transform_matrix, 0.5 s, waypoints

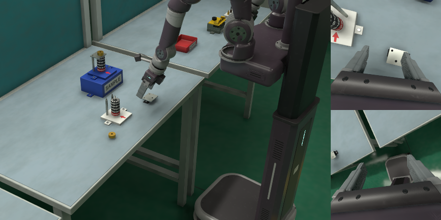R 268 -188 1059, 36 24 -90, -12 -95 -30, 94. L 394 323 922, 41 8 -91, 18 -98 0, 76. Base. Camera -663 1607 1925, 50 -67 -55, -80 -61 2
right matrix: 0.926 -0.117 0.359 0.268 -0.215 -0.946 0.244 -0.188 0.311 -0.303 -0.901 1.059; gripper: 0.094
left matrix: 0.895 0.185 0.407 0.394 0.168 -0.983 0.077 0.323 0.414 0.000 -0.910 0.922; gripper: 0.076
base: 0.000 0.000 0.000

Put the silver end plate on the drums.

right matrix: 0.926 -0.117 0.359 0.268 -0.214 -0.946 0.245 -0.188 0.311 -0.303 -0.901 1.059
left matrix: 0.939 0.093 0.330 0.394 0.088 -0.996 0.031 0.284 0.332 0.000 -0.943 0.906
